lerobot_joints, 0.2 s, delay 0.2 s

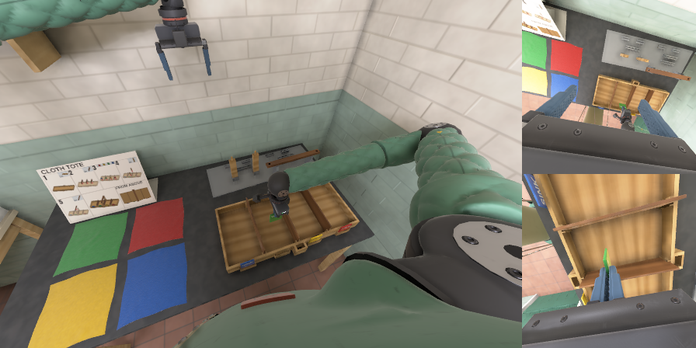R joints 67 59 -102 135 57 -77 -8, 469 -222 180, 0 -1 -100, 100 -1 1, 4. L joints 107 23 -90 90 -75 96 -112, 797 -26 658, 0 0 -100, 0 -100 0, 110. Torso joints 926. Base. Head -20 48. Camera 140 -30 863, 62 -23 -75, -34 -94 0
{"right_j1.pos": 66.6, "right_j2.pos": 59.4, "right_j3.pos": -102.2, "right_j4.pos": 135.1, "right_j5.pos": 57.0, "right_j6.pos": -77.0, "right_j7.pos": -8.2, "right_grip.pos": 3, "left_j1.pos": 107.1, "left_j2.pos": 23.1, "left_j3.pos": -90.1, "left_j4.pos": 89.8, "left_j5.pos": -74.6, "left_j6.pos": 96.4, "left_j7.pos": -112.4, "left_grip.pos": 100, "t1.pos": 926.3, "forward.pos": 0.0, "left.pos": 0.0, "turn_left.pos": 0.0, "pan.pos": -20.1, "tilt.pos": 48.0}

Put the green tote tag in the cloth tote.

{"right_j1.pos": 61.3, "right_j2.pos": 59.6, "right_j3.pos": -106.1, "right_j4.pos": 140.9, "right_j5.pos": 47.5, "right_j6.pos": -77.8, "right_j7.pos": -0.9, "right_grip.pos": 0, "left_j1.pos": 107.1, "left_j2.pos": 23.1, "left_j3.pos": -90.1, "left_j4.pos": 89.8, "left_j5.pos": -74.6, "left_j6.pos": 96.4, "left_j7.pos": -112.4, "left_grip.pos": 100, "t1.pos": 927.2, "forward.pos": 0.0, "left.pos": 0.0, "turn_left.pos": 0.0, "pan.pos": -20.1, "tilt.pos": 47.9}
